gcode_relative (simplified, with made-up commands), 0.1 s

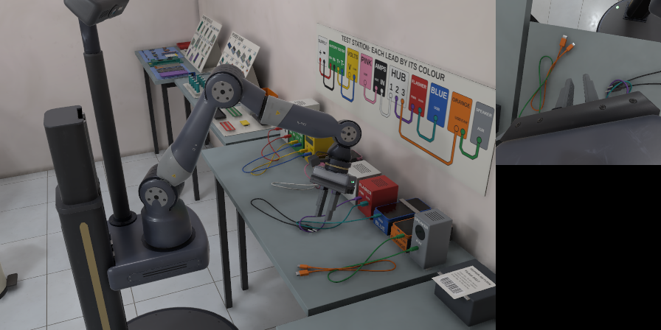R 444 -269 910, -37 -21 -90, -48 88 -1, 21. Base. Camera -89 -1303 1638, 27 85 -45, 95 -32 -4

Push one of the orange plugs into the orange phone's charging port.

G91 G1 X-8.2 Y-6.5 Z-0.8 A-0.4 B-0.3 C-7.7 S20.6
